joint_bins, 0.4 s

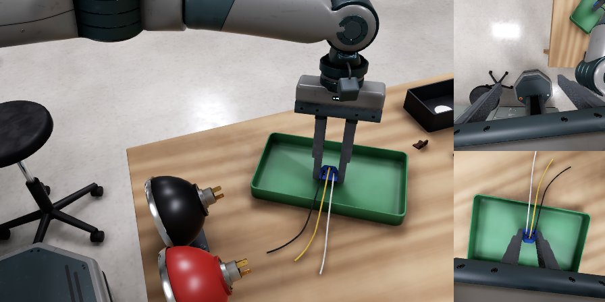R joints 82 -8 93 41 82 83 99, 763 -410 27, -12 -14 -98, -75 66 0, 29. L joints 119 13 -87 93 -62 98 -98, 522 -18 397, 0 0 -100, 0 -100 0, 128. Torso joints 740. Camera 427 -816 563, 26 69 -68, 91 -42 -8

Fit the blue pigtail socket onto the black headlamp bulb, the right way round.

139 116 134 168 137 123 53 38 128 128 128 128 128 128 128 255 128
